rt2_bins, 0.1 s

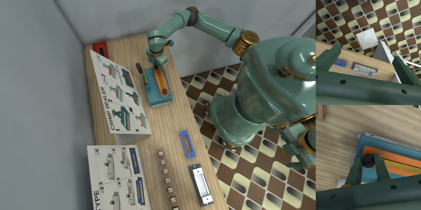R 597 -367 95, -1 -1 -100, -37 93 0, 26. L 381 238 278, 0 0 -100, 0 100 0, 110. Base. Camera 794 145 876, -13 -35 -93, -92 39 -2

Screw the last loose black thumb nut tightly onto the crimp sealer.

0 128 128 128 128 129 122 255 128 128 128 128 128 128 0 128 128 128
